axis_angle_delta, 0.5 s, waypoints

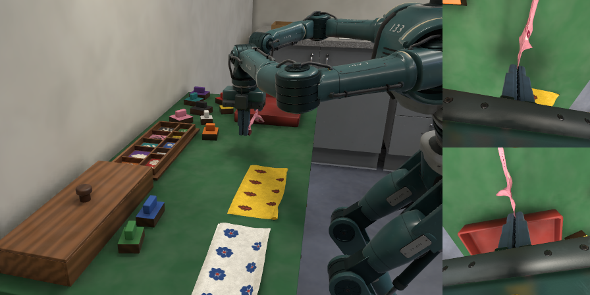R 484 -120 70, 0 1 -100, 100 5 0, 2. L 486 104 70, 0 -1 -100, -100 2 0, 2. Base. Camera 275 1178 490, 23 -89 -40, -97 -25 0

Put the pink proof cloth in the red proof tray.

right position: 0.0 -0.4 0.2; rotation: -0.01 -0.02 -1.00 1.9; gripper: 0.0
left position: 0.0 0.1 0.2; rotation: 0.25 0.04 0.97 1.7; gripper: 0.0
